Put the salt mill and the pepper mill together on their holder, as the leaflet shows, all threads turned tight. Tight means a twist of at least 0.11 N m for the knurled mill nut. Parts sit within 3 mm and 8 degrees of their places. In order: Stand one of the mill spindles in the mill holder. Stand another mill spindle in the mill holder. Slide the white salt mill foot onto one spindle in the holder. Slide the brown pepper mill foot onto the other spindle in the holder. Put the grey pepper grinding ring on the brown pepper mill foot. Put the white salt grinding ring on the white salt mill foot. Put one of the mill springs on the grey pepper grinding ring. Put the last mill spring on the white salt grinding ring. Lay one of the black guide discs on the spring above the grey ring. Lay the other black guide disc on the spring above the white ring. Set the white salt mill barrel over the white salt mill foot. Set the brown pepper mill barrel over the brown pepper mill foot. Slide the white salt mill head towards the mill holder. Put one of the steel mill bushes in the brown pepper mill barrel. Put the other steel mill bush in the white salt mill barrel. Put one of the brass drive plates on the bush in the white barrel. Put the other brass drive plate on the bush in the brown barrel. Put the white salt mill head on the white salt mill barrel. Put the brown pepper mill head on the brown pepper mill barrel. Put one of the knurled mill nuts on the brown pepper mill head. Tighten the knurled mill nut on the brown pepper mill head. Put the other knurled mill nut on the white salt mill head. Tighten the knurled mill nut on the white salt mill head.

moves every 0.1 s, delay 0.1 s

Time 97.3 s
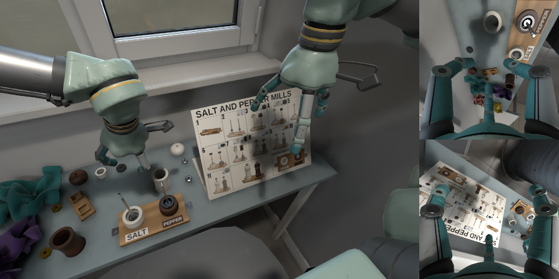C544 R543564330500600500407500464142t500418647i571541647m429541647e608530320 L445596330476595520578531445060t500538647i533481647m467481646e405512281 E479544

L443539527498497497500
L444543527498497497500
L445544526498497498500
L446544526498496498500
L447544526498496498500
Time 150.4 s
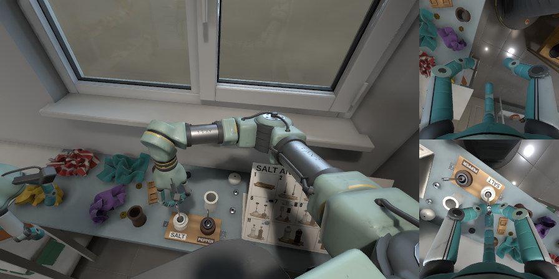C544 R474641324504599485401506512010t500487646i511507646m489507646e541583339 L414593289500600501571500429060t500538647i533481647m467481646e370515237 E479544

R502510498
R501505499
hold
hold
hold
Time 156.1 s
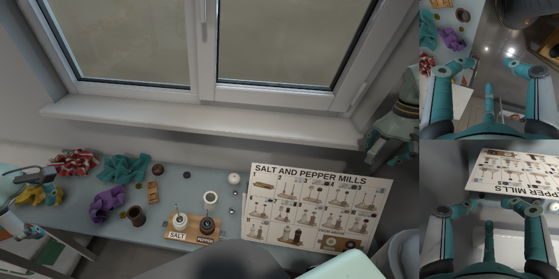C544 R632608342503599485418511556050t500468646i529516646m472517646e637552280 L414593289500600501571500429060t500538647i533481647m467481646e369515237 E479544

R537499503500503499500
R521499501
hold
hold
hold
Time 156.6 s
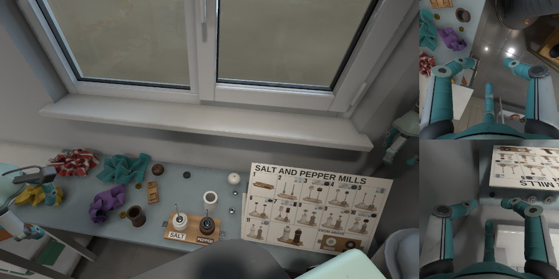C544 R639608343504599485419512558050t500468646i529516646m472517646e637551281 L414593289500600500571500429060t500538647i533481647m467481646e369516237 E479544

hold
hold
hold
R498498498
R497498498
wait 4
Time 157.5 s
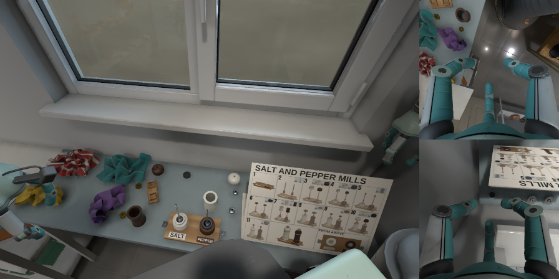C544 R639608342504599485419512558050t500468646i529516646m472517646e637551281 L414593289500600500571500429060t500538647i533481647m467481646e370515237 E479544

R504505501500501499500
R509514504500503499500
R513527505500503500500
R515538504501502502500
R515545501501501503500
R514549500502501503500
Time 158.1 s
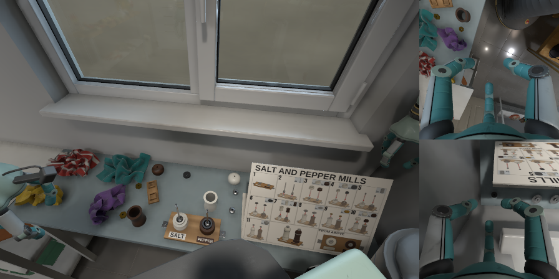C544 R643618344503599485421511560050t500468646i529516646m472517646e636553283 L414593289500600500571500429060t500538647i533481647m467481646e370515237 E479544

R512550499503501502500
R510551499504501502500
R507551500504500502500
R504551500505500502500
R502551501506500501500
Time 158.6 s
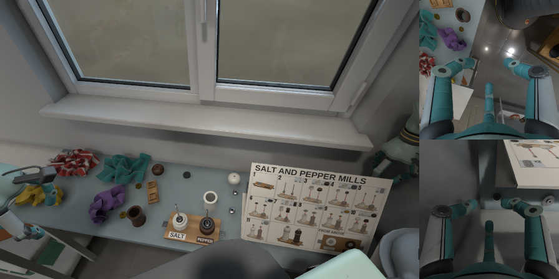C544 R647639345499599488421506561050t500468646i529516646m472517646e635556288 L414593289500600501571500429060t500538647i533481647m467481646e369515237 E479544

R501551500506501500500
R500552501507501500500
R499552501507502501500
R497551502507504501500
R495548503506507502500
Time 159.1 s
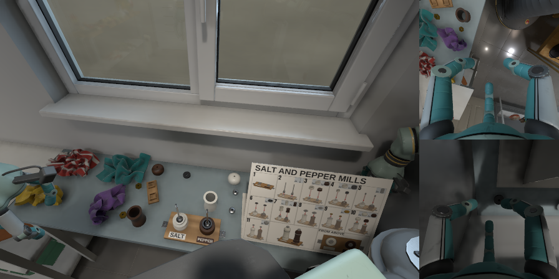C544 R647661346497600496421500562050t500468646i529516646m472517646e631561294 L414593289500600501571500429060t500538647i533481647m467481646e369515237 E479544

R493541504505511503500e486523522
R492534505504514505500e485522520
R491524506503516505500e487519517
R491516507502517506500
R490510506501517506500
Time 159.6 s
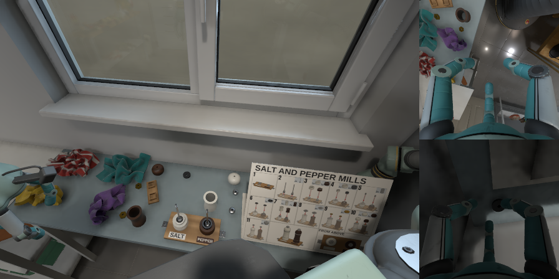C544 R645676348492600503433492574050t500468646i529516646m472517646e626569301 L414593289500600500571500429060t500538647i533481647m467481646e369515237 E479544

R490506506500517506500
R490503506500517506500
R490501506499517507500
R490500505499517507500
R490500505498516507500
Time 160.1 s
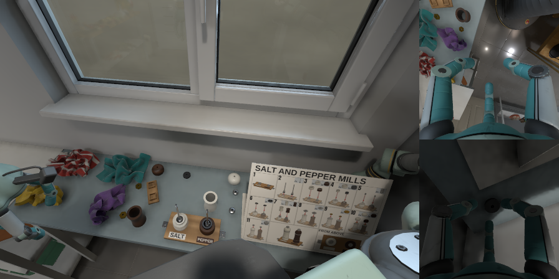C544 R641679351484599505453488588050t500468646i529516646m472517646e624574303 L414594289500600500571500429060t500538647i533481647m467481646e369516237 E479544

R491500505498515506500
R492499505498514506500
R493499503498512504500
R494499502499509503500
hold
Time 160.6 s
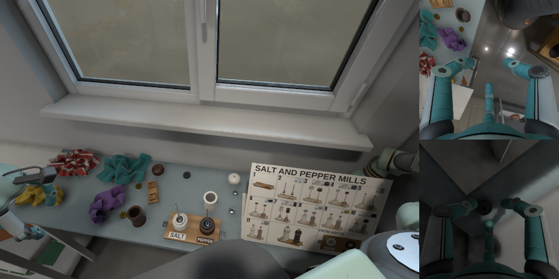C544 R637680354477597506473488595050t500468646i529516646m472517646e622576305 L414594289500600500571500429060t500538647i533481647m467481646e369516237 E479544

R498498500500502501500
R499498499
hold
hold
hold
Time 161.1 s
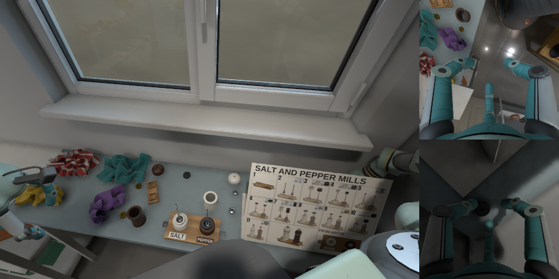C544 R637680354476597507476487596050t500468646i529516646m472517646e622577305 L414594289500600500571500429060t500538647i533481647m467481646e369516237 E479544

hold
R498502498
R497507498
R496509499
R497509499
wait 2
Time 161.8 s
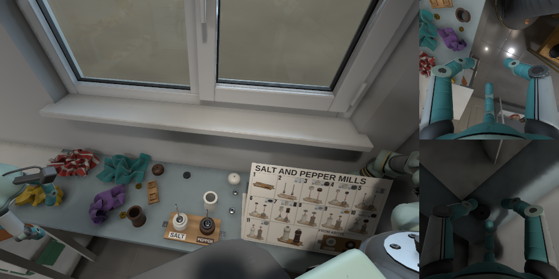C544 R636683354476597507476488596050t500468646i529516646m472517646e620580306 L414594289500600500571500429060t500538647i533481647m467481646e369516237 E479544

R499499499500500500500
hold
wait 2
R499499498t500504500i496498500m504497500
R500500499
Ri496498500
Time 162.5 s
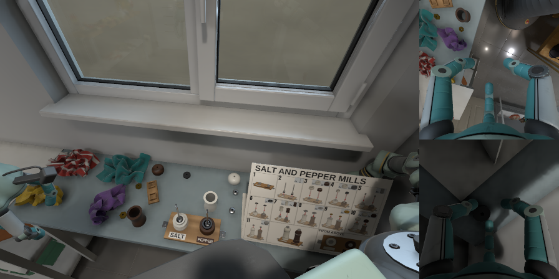C544 R636684354476597506476488596044t500470646i526515646m474515647e620580306 L414594289500600500571500429060t500538647i533481647m467481646e369516237 E479544

R499500499t500504500i496498500m504498500
R499500499t500504500i496498500m504498500
Rt500499500i496498500m500500501
Rt500501500i498499499m503498499
R499500498t500505498i495497497m506495497
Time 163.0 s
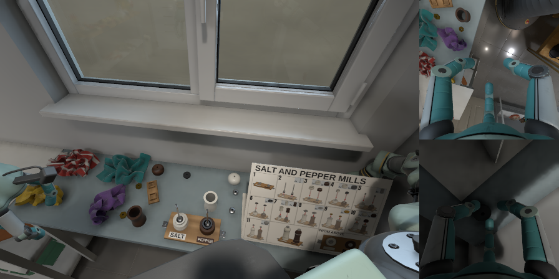C544 R636684355476597507476488596038t500472646i521512646m477514647e620581306 L414594289500600501571500429060t500538647i533481647m467481646e370516237 E479544

R502499498499500499500t500509497i491495496m510493495
R505498497499500498500
R512497496499500494500t500508498m508492497
R517497494498500492500i499499500m504492498
R521498492497500490500t500505499i502501501m500493500
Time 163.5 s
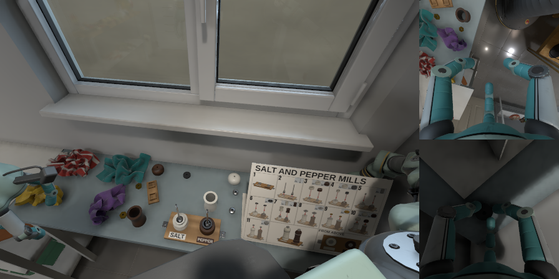C544 R639684354481598505475490596024t500477645i513508643m483513645e620580306 L414594289500600500571500429060t500538647i533481647m467481646e370516237 E479544

R522499492497500490500t500502500m502495499
R519500493498500491500t500502499i501500500m504496498
R514500495498500493500t500503499i499499500m506495498
R508500496t500504499i497498499m506495497
Rt500504499m506494497
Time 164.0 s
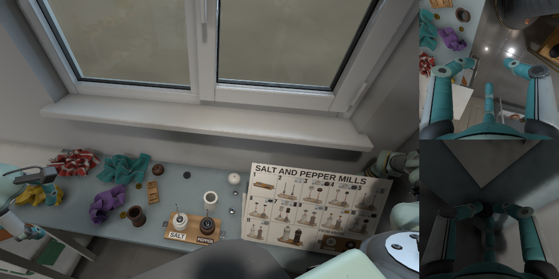C544 R647684351492600502475496597023t500478645i513507643m483513645e620580307 L414594289500600500571500429060t500538647i533481647m467481646e370516237 E479544

hold
hold
hold
R500498498t500502499i501501500m504494497
Rt500497500i507504502m498497499
R501497498500499499500t500492501i513508503m492501501
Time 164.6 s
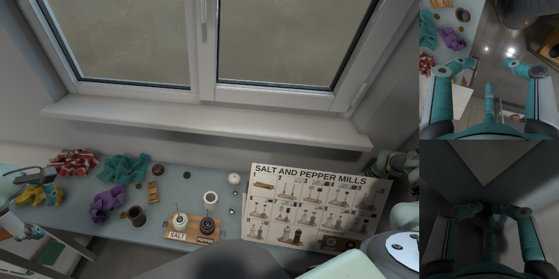C544 R647684351492600501475497597022t500478645i513507643m484513645e620580307 L414594289500600500571500429060t500538647i533481647m467481646e370516237 E479544

R501496498500497498500t500491502i514508504m489503502
R502496498500495497500t500491502
R503496497500494496500t500496501
R502497497500494497500
R503497497499495497500
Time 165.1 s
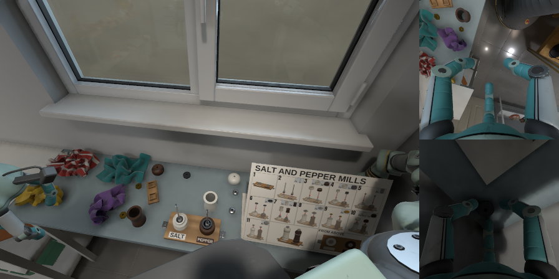C544 R648683351496600501470498595047t500468647i527515647m474515646e620578306 L414594289500600500571500429060t500538647i533481647m467481646e369516237 E479544

hold
hold
hold
hold
hold
R500500498501499499500
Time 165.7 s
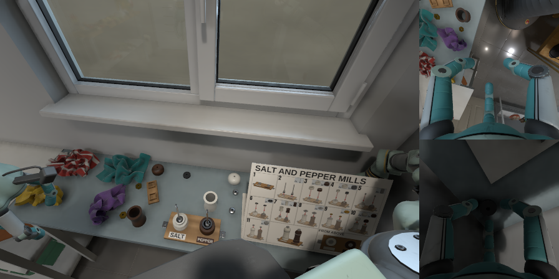C544 R649683350498600500466500594047t500468647i527516647m473516646e620578306 L414594289500600500571500429060t500538647i533481647m467481646e369516237 E479544

R500502497
R500503496
R500503497501500499500
R500503498
hold
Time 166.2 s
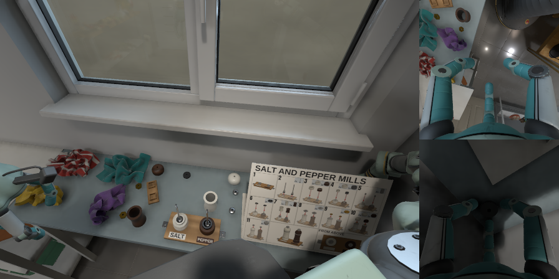C544 R649685350499600501466499594047t500468647i527516647m473516646e620578306 L414594289500600500571500429060t500538647i533481647m467481646e369516237 E479544

hold
hold
Rt500504500i496498500m503498500
Rt500505500i495497500m504498500
hold
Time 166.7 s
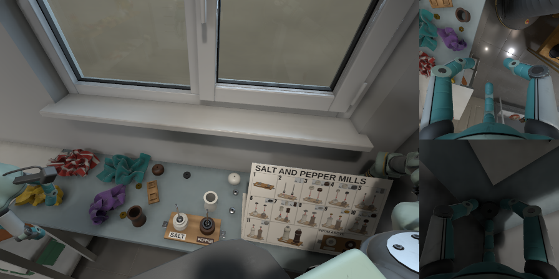C544 R650685350499600501466499594042t500471647i525514647m475515646e620579306 L414594289500600501571500429060t500538647i533481647m467481646e370516237 E479544

Rt500505500i495497500m504498500
Rt500505500i495497500m504497500
Rt500505500i495497500
Rt500505500i495497500m504497500
Rt500502499i498499499m502499499
Rt500505498i493497497m506497497
